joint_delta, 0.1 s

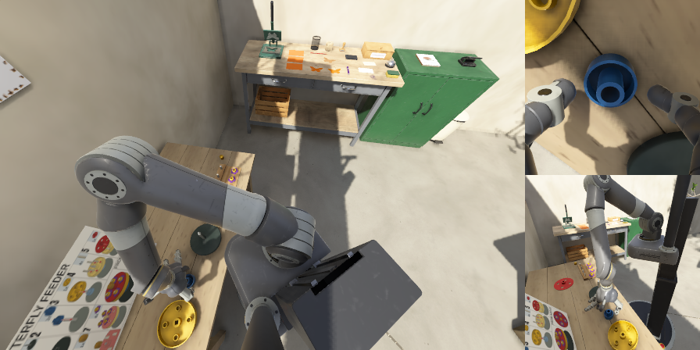R joints -44 54 30 122 -80 29 117, 191 399 47, 0 0 -100, 99 16 0, 68, tips 0 -47 176, 30 122 159, 0 44 178, -30 125 157. Torso joints 868. Base. Camera -1 121 943, 46 -28 -85, -52 -85 0

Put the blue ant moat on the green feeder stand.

R488523484492461487542477t500512500i500502498m500488500r500500501 B500500500
